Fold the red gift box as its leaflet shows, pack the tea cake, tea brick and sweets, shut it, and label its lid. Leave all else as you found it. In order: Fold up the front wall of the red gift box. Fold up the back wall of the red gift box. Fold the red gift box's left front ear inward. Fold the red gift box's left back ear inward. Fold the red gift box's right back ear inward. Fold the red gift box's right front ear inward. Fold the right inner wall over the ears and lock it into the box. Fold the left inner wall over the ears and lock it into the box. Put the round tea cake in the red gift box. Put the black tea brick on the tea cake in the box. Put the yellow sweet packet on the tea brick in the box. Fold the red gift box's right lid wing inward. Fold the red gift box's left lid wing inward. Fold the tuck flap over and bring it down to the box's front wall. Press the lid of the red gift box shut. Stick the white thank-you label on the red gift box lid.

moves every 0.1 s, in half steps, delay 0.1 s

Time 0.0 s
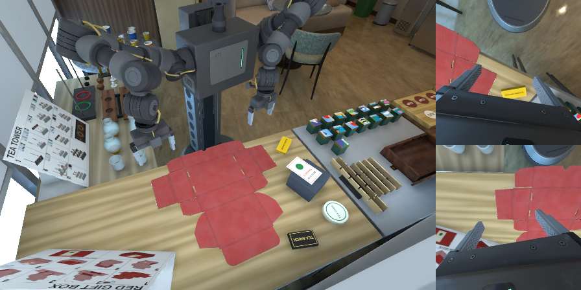C548 R448649376500600500582500557110e401567414 L550669446500600500582500557110e583556481

hold
R500496500 L500496500
R500486500e500488500 L500486500e500488500
R500474500e500474500 L500474500e500474500
R502460502e500460500 L500460500e500460500
R500450502e502452502 L500450502e500452502
R500442500e501448504 L500444500e501448506
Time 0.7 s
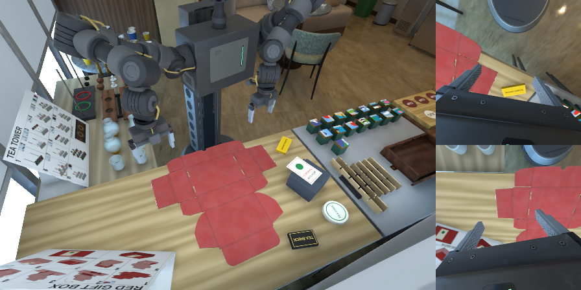C548 R448643376500600500582500557110e401560414 L550663446500600500582500557110e583549482

R500448500e502452502 L500448502e501452504
R502454500e500456500 L500454500e500454502
R500460500e500458498 L500460500e500458498
R500458500e500456500 L500458500e500456498
R500456502e500456500 L500456502e500456500
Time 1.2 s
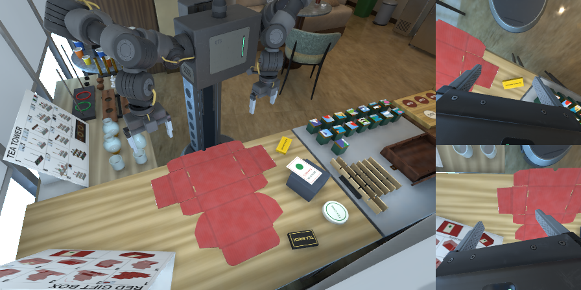C548 R448631376500600500582500557110e402548415 L550651446500600500582500557110e583538482

R500456502e500456500 L500456502e500456500
R500456502e500458500 L502458502e500458498
R500454500e500456500 L500456500e500456500
R500454500e500456500 L500456498e500456500
R500456500e500456500 L500456500e500456500
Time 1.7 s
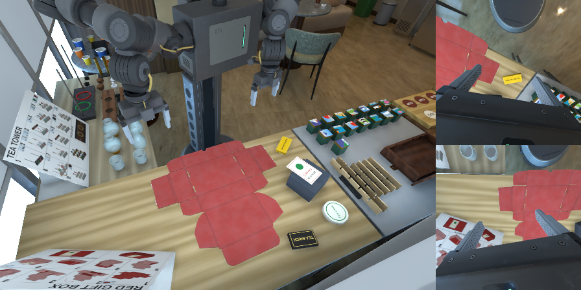C548 R448620376500600500582500557110e401537415 L550640447500600500582500557110e583527483

R500458500e500456500 L500456502e500456500
R500458500e500456498 L500458502e500456500
R500460500e500458498 L500460500e501458496
R502470500e499464496 L502470500e499466492
R502484500e499478496 Le501478494
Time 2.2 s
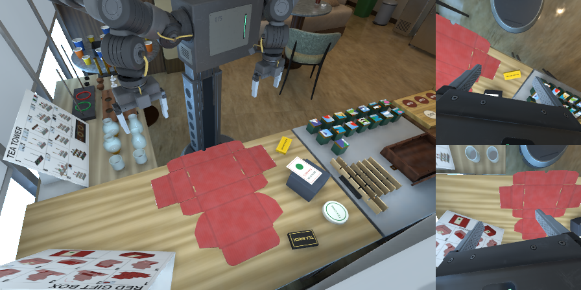C548 R448609376500600500582500557110e401527414 L550629447500600500582500557110e583516482

L500496500
hold
hold
hold
hold
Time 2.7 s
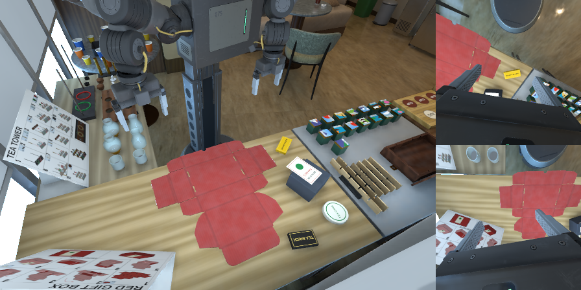C548 R448609375500600500582500557110e401526414 L550628446500600500582500557110e583515481

B499500501
B491500504
L500498500 B478500511
B463499519
B451499525
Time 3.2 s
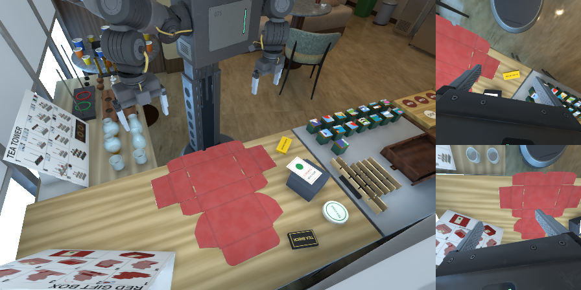C548 R449609378500600500581500558110e400526418 L549629451499600501581500559110e579515491

B442499528
L499498508 B438498529
B439498531
B445499527
B454499521
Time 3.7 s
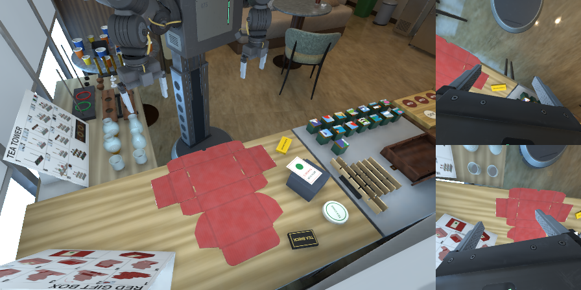C548 R445608400500600500575500567110e393526433 L537628483500600500574500567110e564515524

B467499516
R503502496 L503500494 B481500510
B494500499
B500500488
B501500475
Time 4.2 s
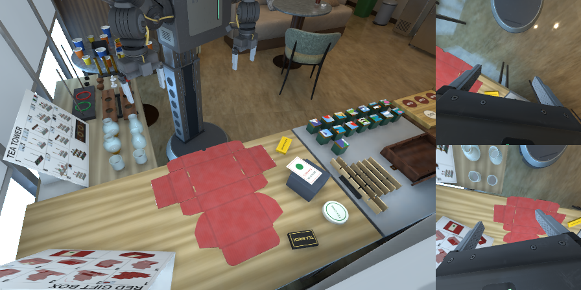C548 R442608408500600499572500569110e389526438 L531628494500600500572500569110e558515532

B501500462
R491496505 L492498503 B500500450
R491496505 B500500440
B500500432
B500500425
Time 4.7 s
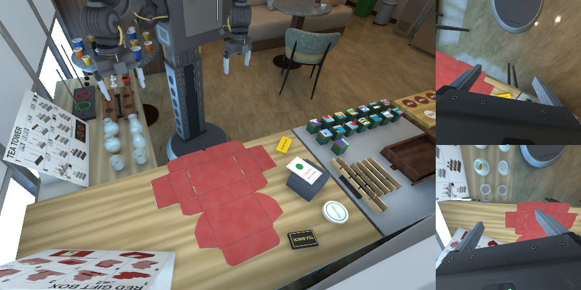C548 R416608413500600500583500556110e367526455 L519628483500600500583500556110e551515515

R500502498 B500500422
R498500502 B500500421
B500500423
L500498502 B500500425
B500500430
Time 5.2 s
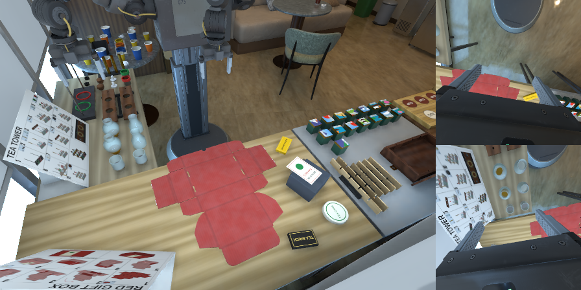C548 R376608433500600500595500531110e340526487 L494628471500600500595500531110e534515493

B501500438
R504498499 B501500449
B500500460
B499500472
R504500501 L504500501 B500500485
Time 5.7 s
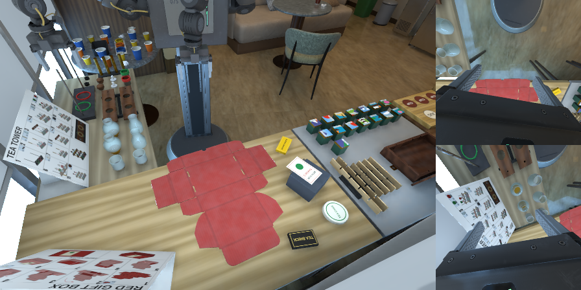C548 R353608452500600500599500512110e329526510 L476628467500600501599500512110e521515483

R504500499 B504500499
L504500499 B515500511
B529500521
B543501530
R506504485 L506506487 B553502537
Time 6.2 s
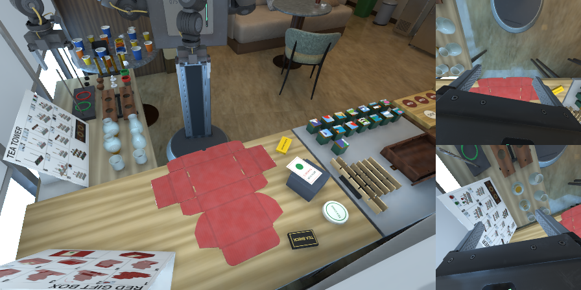C548 R356608443500600499599500514110e333526493 L479628461500600500599500514110e525515474

L505504493 B560502541
B563502541
B561502540
B555502538
B545501530
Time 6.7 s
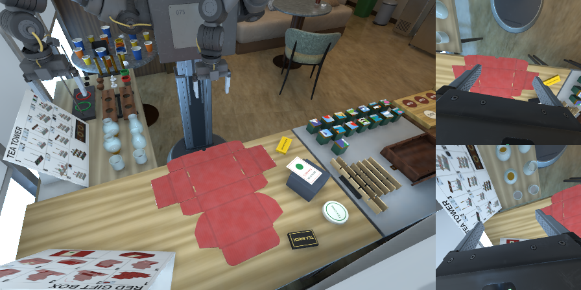C548 R381609396500600500596500528110e350526443 L500628432500600501596500529110e544515453

B532501521
R495496509 B518500512
L495496509
hold
hold
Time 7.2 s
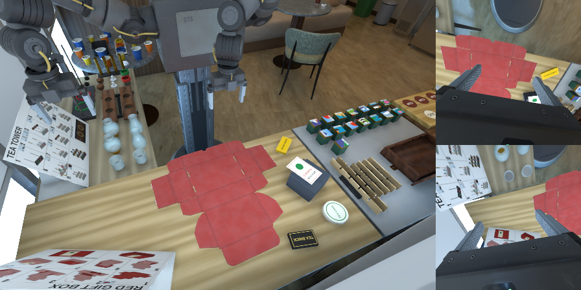C548 R392608380500600500594500534110e356526430 L509628422500600501594500534110e549515448

hold
hold
hold
hold
hold
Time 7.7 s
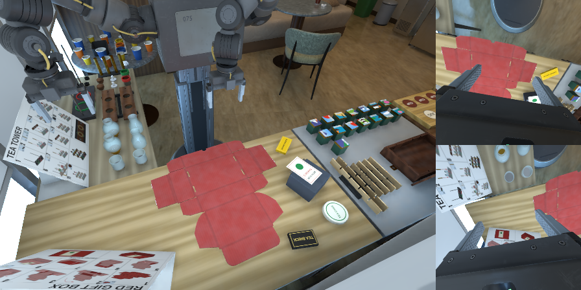C548 R392609380500600500594500533110e356526430 L508628422500600501594500534110e549515448

L491544505486466512460
L485592504475432525460
L483622506469412534460
L485620506471412537468e520628426
L483618508473414539500e520662424
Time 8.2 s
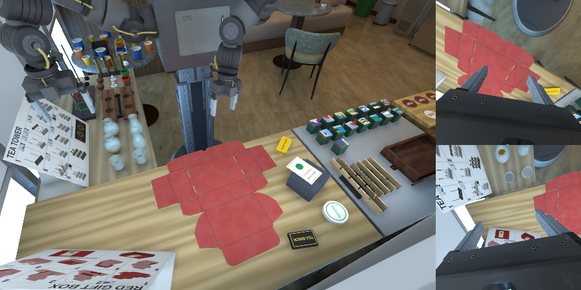C548 R392608381500600500594500533110e356526430 L506646423488598482570521569071e554533436

L481618510474418541500e519694430
L483616508474422545500e517714448
L485616508476424547500e516736472
L487616506477426551500e526744501
L487610508479432550500e529718526
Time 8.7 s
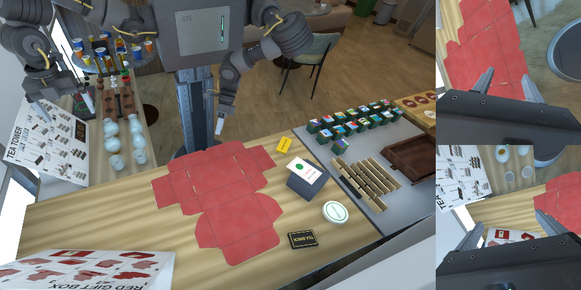C548 R392608381500600500594500533110e356526430 L501674425477584451499551586060e560585426

L495572507486454532500e521638527
L499528504
hold
L498502500
hold
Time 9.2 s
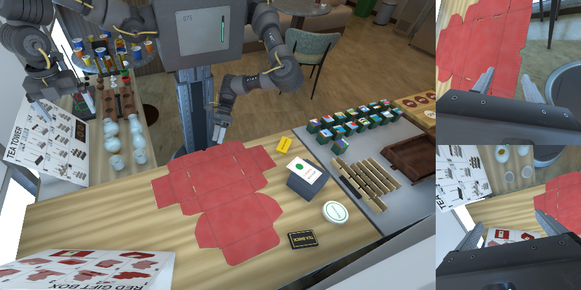C548 R392608381500600500594500533110e356526430 L500686426477575438468554577060e562602430

hold
R498500502
R492506503498498498500
R483512504499498494500
R477518505499498490500e471524518
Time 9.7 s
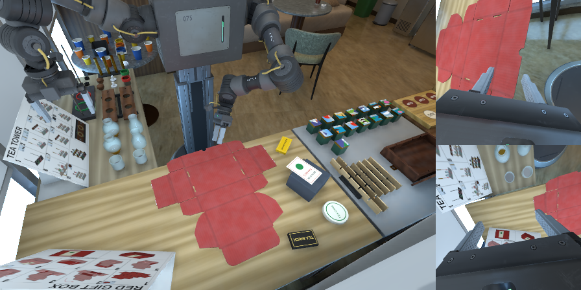C548 R391609381501600499594499534110e354528431 L500686426477575438468554578060e562602430

R471524506499496490500e467528522
R471532508498494488500e463538523
R472542510498492486500e454552524
R476552511498488482500e452564526
R482562512497486479500e452574526
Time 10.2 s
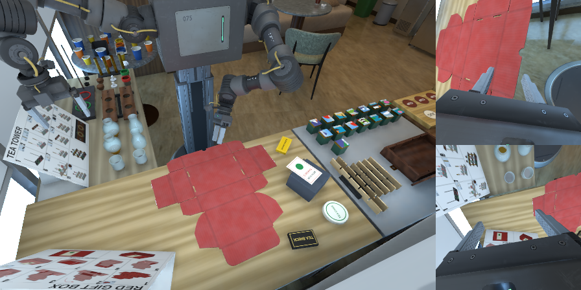C548 R384617383512599498592490539110e344539437 L500686426477575438468554578060e562602430

R492572511497482477500
R507580511495478475500
R525588511495474473500e467608506
R547594510493468473500e476614497
R568598507492462473500e490618483
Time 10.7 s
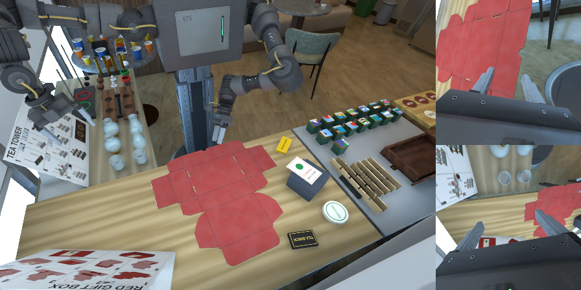C548 R385636386533594500579473555110e335564440 L500686426477575438468554578060e562602430

R590598504488458472500e504624472
R613592503486452470500e515622460
R635584504484446472500e536616442
R659572503480438471500e554608426
R675564507475432475500e572598415
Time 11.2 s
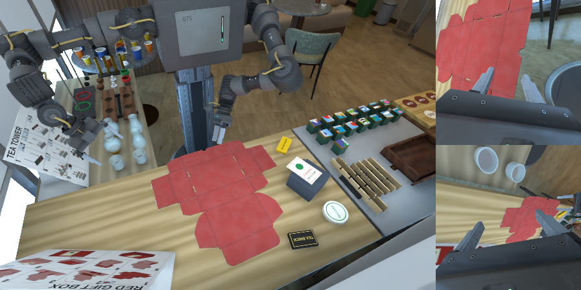C548 R411659387554584508541465584110e341593428 L500686426477575438468554578060e562603430

R672548511473430476500e584578410
R673534517468426480500e597558404
R669524522466424483500e608536401
R662514525461422487500e618514401
R648508526459422491500e625494406
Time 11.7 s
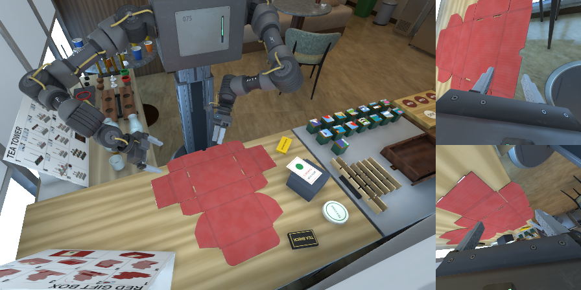C548 R454669390558578524477487596110e366606404 L500686426477575438468554578060e562603430

R632504525457422492500e629474412
R610502525456422496500e627456422
R590500518454422500500e630442430
R571500509453426506500e624430444
R554500501455430508500e621422455
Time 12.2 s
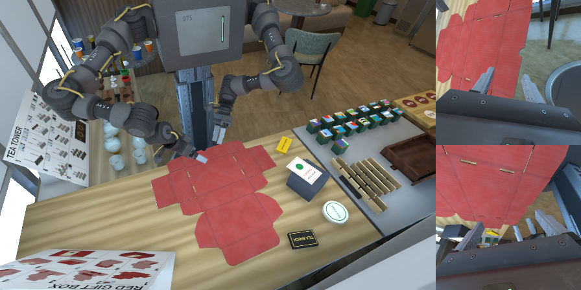C548 R483670396542586528421520558110e398595386 L500686426477575438468554578060e562603430

R540498489456434510500e611416468
R527496479458438513500e606416478
R518492470460444515500e594416488
R509488465462448515500e587420499
R503486462464454515500e572424503
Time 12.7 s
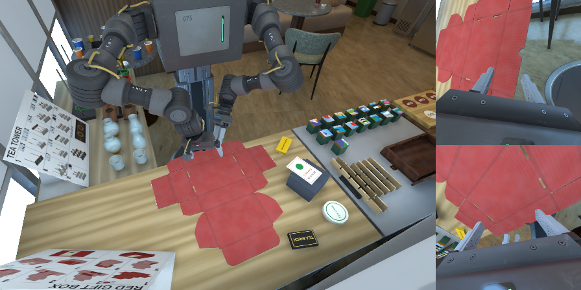C548 R491669391521597512402521501110e422575381 L500686426477575438468554578060e562603430

R499484462468460516500e565432509
R497482461472466514500e557440512
R495482465478472513500e545452512
R494484469482478512500e533462510
R495488477487486508500e527472510
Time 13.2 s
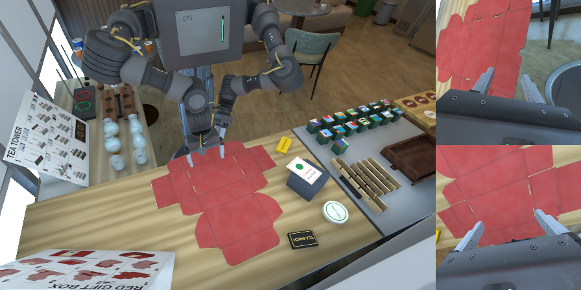C548 R491665382508599492406505467110e435561383 L500686426477575438468554578060e563603430

R498492486491492505500
R499496494496496503500
hold
hold
R504530503 L500504498
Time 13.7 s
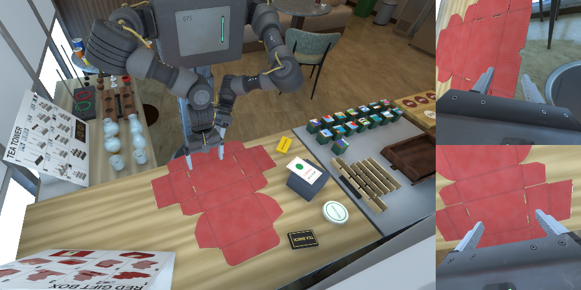C548 R490664379505599487408500461110e438558384 L500686426477575438468554578060e563603430

R510562503e509564491 L502508498
R511582506e510584489 L503512496
R512580504e513576496 L503512496e504488497
R512576504 L501510494e508492501
R509572505e512566502 L501510496e510498499
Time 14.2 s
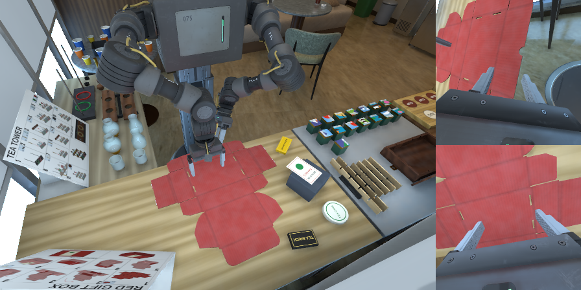C548 R493680380505599488408500461110e441575383 L500689425477575438468554578060e563601429

R507560505e502566502 L503510496e508498501
R504550503e498556502 L501510496e506500501
R500534500 L501510496e506500501
R500520500 L501510496e504500501
R500512500 L503510496e504500501
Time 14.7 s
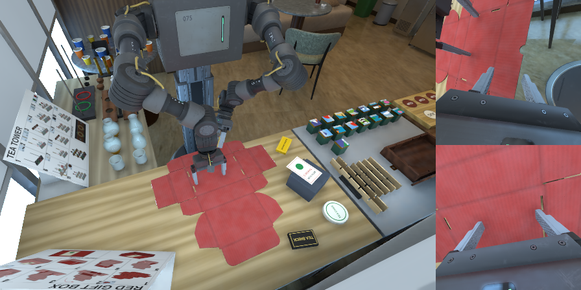C548 R494692381505599488408500461110e442586384 L501691424477575438468554578060e565601430

R502510500 L503510496e504502501
R502510500 L501510496e506506503
R500514502 L501510494e506506503
R500518502 L506506489e512502504
R500522502500500500500 L509498481e522496503
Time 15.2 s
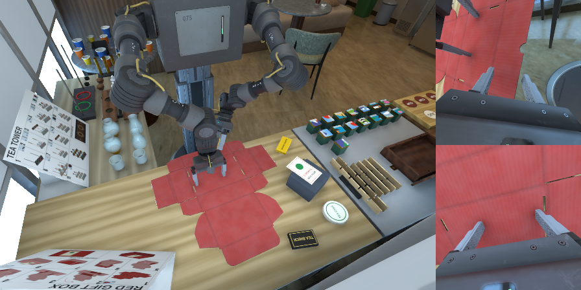C548 R494694381506599487408500461110e442587384 L501694423477575438468554578060e566602430

L509484481e539504511
L504470486500500502500e556516519
L506456483504500503500e561518526
L512446471509500505500
L520442454513500506500
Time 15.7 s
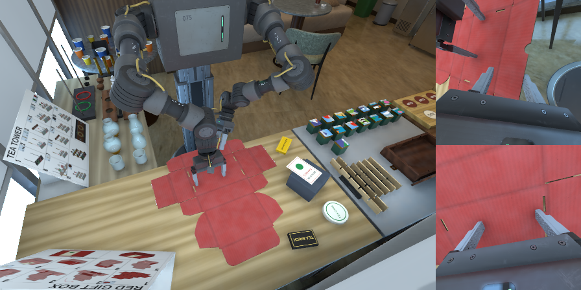C548 R494694381506599487408500462110e442587384 L503688420476576440468552579062e578604435

R498524502 L524446441515498508500
R498524502 L525458431517498508500
L523474430517498508500
L523492432517498506500
L523506434515498506500
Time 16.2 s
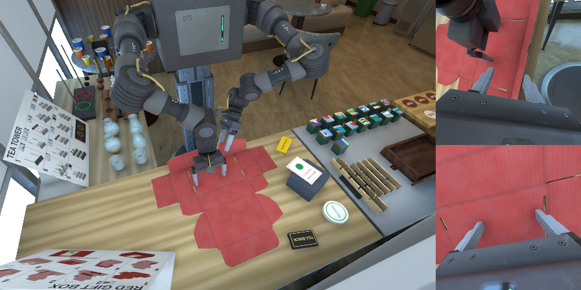C548 R494694381506599487408500462110e442587384 L508678408471582451465538586061e587590435

L522518440511500506500
L519524450507500505500
L515526464
L511522475
L503510494
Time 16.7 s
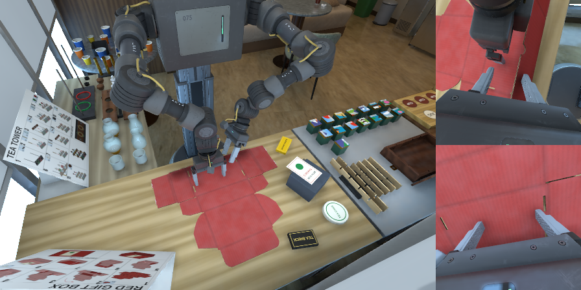C548 R494694381506599487408500462110e442587384 L512681397467585458463530588060e589592437

L494500515500500498486
L485502540
L479514556500500500470
L484532558
L493542552502498500475
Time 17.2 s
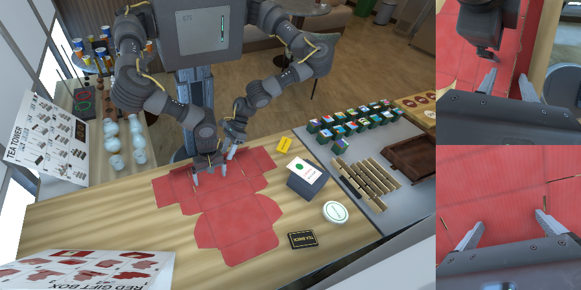C548 R494694381506599487408500462110e442587384 L509682405467585458463530588034e589595437

L497538540
L496528528500500498490e492520501
L494516515500500500484
L495508509
hold
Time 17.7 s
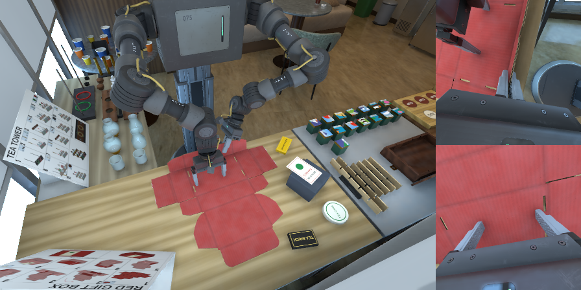C548 R494694381506599487408500462110e442587384 L507688414468585458463530588003e588600438

L498504502
hold
hold
R489484490502498498500
R481450479505498495500
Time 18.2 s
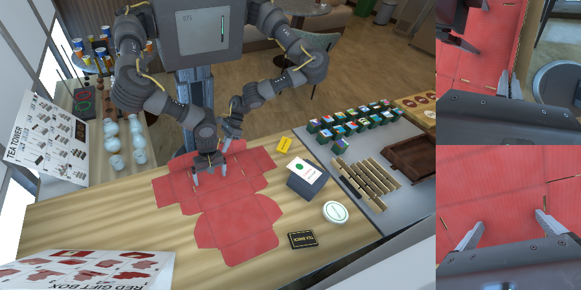C548 R494694381506599487408500462110e441587383 L507688414468585457464531588003e588600438

R472426468508498485500
R466428469515496476500
R460444468525494467500
R456460466530492460460 L497504504
R452470463532490454460 L496498514499500506500
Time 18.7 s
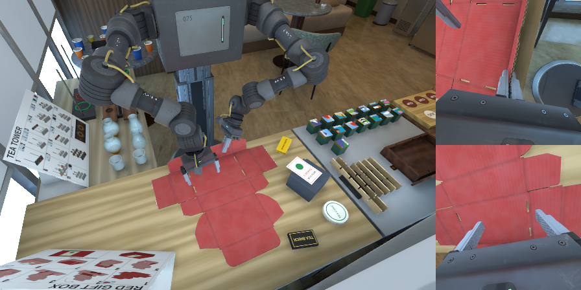C548 R486679373523597500411521460110e414579381 L507688414469585458463530588003e587600438

R450470465533490450460e383516517 L495494526497500510500
R450468465535490450460e409524520 L496488532496500512500
R450466467535490452467e433532521 L498486534496500512500
R450466465535490452500e457538519 L498486534496502514500
R448466463533492450500e476540511 L496486532494500513500
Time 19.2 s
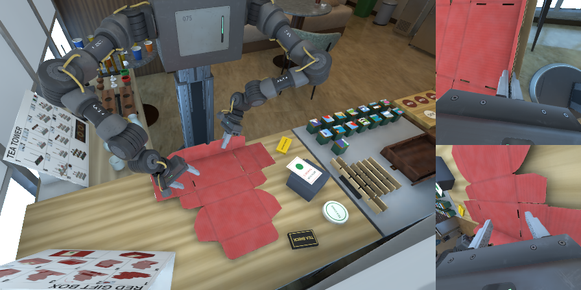C548 R474671365558576529432565466056e393586386 L506686420462581456461530587003e594604443

R452472465533492452500 L496486532494500511500
R457482472535490452500 L496486532494500511500
R472502482535490452500 L496488532496500512500
R487522492532490456500 L498486530496500514500
R496526501522494471500 L496486530496500514500
